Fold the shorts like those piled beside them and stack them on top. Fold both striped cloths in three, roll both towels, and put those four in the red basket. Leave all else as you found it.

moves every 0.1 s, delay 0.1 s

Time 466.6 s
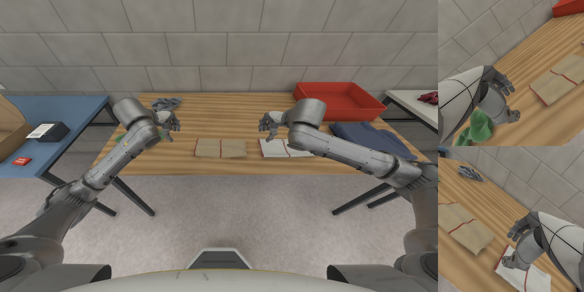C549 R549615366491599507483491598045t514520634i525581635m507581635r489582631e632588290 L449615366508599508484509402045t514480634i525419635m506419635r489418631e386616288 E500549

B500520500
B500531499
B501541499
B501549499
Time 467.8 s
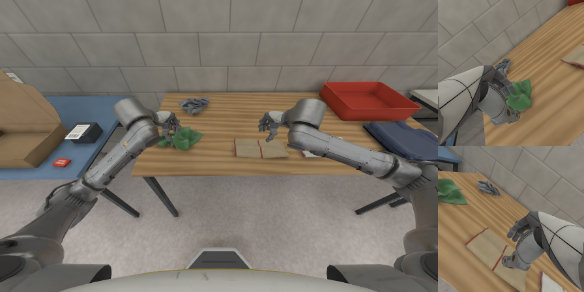C549 R549615366491599507483491598045t514520634i525581635m507581635r489582631e632588290 L449615366508599508484509402045t514480634i525419635m506419635r489418631e386616288 E500549

B500559499
B500553499
B500544499
B501535500
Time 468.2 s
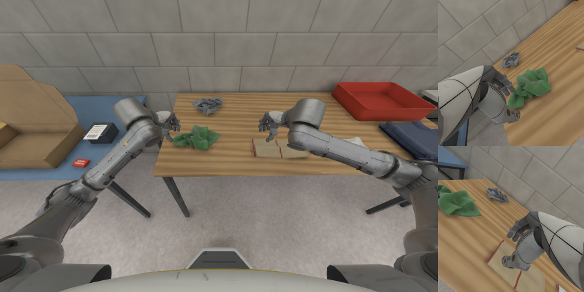C549 R550615366491599507483491598045t514520634i525581635m507581635r489582631e632588290 L449615366508599508483509402045t514480634i525419635m506419635r489418631e387616287 E500549

B501525500
B500514500
hold
R503499498
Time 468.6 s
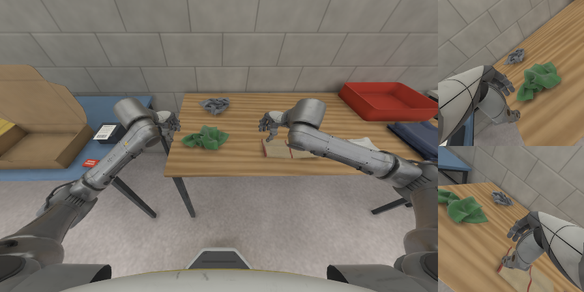C549 R550615366492599507483492598045t514520634i525581635m507581635r489582631e633588290 L450615366508599507484509402045t514480634i525419635m506419635r489418631e387616287 E500549

hold
hold
hold
hold
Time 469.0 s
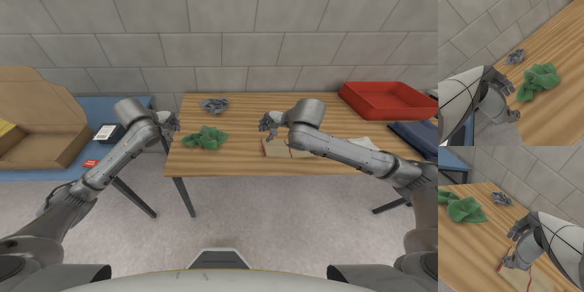C549 R549615366491599507483491598045t514520634i525581635m507581635r489582631e631588290 L449615366508599508484509402045t514480634i525419635m506419635r489418631e385616288 E500549

hold
hold
R503498500500500502500 L516504509500502501500t500499500i500501500m500501500r500501500
R506496501500501504500 L531509519499505501500t500496500
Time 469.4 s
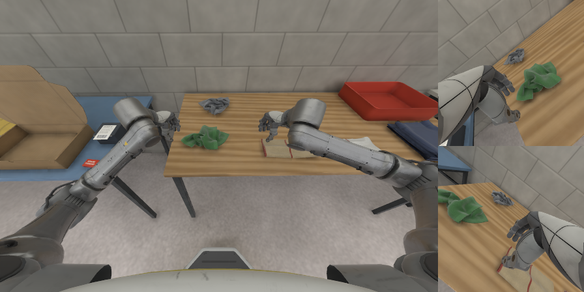C549 R549615366491599507483491598045t514520634i525581635m507581635r489582631e632588290 L449615366508599508484509402045t514480634i525419635m506419635r489418631e386616288 E500549

R508496502499501506500 L540511524499506502500t500499500
R508496502499501506500 L540511524500506502500t500497500i500501500m500501500
R507496501499501505500 L539511523500506501500t500501500i500500501m501500500
R506496500500501505500 L539511523500507501500
